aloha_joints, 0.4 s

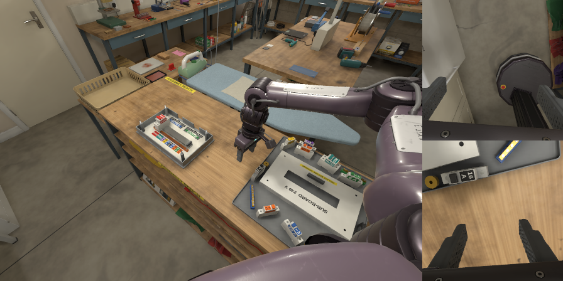R joints 88 55 -105 92 -73 -2 106, 491 -312 1011, 0 0 -100, -36 93 0, 62. L joints 5 128 -8 117 -69 32 132, 366 431 1221, 0 0 -100, 22 -98 0, 110. Torso joints 887. Base. Head -21 49. Camera 128 -27 1596, 62 -23 -75, -35 -94 0
[0.079, 2.231, -0.135, 2.047, -1.200, 0.560, 2.301, 1.00, 1.544, 0.967, -1.838, 1.603, -1.278, -0.031, 1.842, 0.57, 0.887, 0.000, 0.000, 0.000, -0.359, 0.850]

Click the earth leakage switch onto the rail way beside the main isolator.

[0.075, 2.231, -0.133, 2.046, -1.199, 0.559, 2.303, 1.00, 1.557, 1.221, -1.859, 1.575, -1.264, -0.010, 1.947, 0.57, 0.888, 0.000, 0.000, 0.000, -0.359, 0.850]
